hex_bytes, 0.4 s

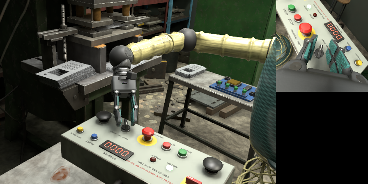R -9 466 785, 14 67 -73, -98 0 -18, 37. Base. Camera 1371, 3 42 91, 100 -6 0

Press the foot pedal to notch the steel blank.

8A17CD5607A97F5849AB8800800800
